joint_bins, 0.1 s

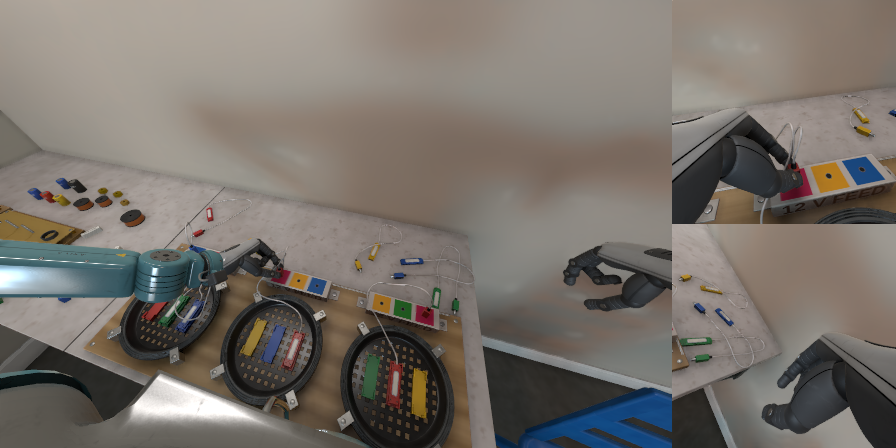R joints 66 88 -57 127 79 -55 17, 437 -331 170, 0 0 -100, 91 42 0, 14, tips 15 27 125, 15 67 125, 7 43 74. L joints 87 85 -122 136 -7 -28 129, 389 234 53, 12 -59 -80, -99 -16 -3, 0, tips 16 -37 125, 17 -58 127, 7 -45 63. Torso joints 263. Base. Head 16 48. Camera 161 21 524, 64 18 -74, 27 -96 0

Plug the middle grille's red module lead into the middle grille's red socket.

128 128 128 128 128 128 128 37 128 128 128 128 128 128 128 128 128 123 127 128 127 113 126 138 0 128 128 128 128 128 128 128 128 128 128 128 128 128 128 128
